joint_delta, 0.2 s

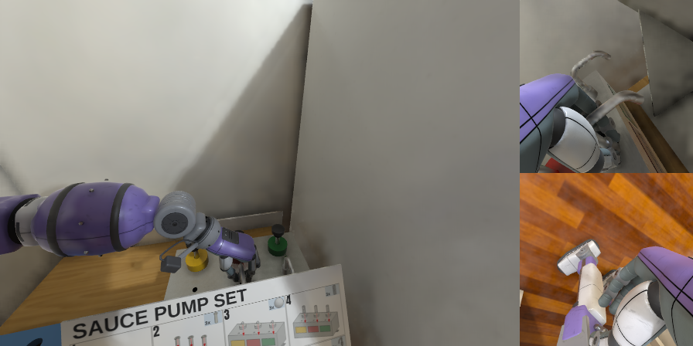R joints -15 23 -25 53 -30 23 -130, -29 -214 472, 75 43 -50, -60 12 -79, 30, tips 15 25 124, 21 69 125, 4 69 126, -12 70 122. L joints 116 62 -102 122 91 -41 -13, 429 112 923, 1 -3 -100, -35 94 -3, 8, tips 15 -34 124, 24 -56 125, 8 -59 126, -10 -43 56. Torso joints 418. Base. Camera 181 18 1330, 88 17 -45, 20 -98 0

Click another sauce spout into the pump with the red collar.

R500500500500500500500501t500500500i500500500r500500500 L496499499498496503500492t502474489i497511495m497517491r500500500
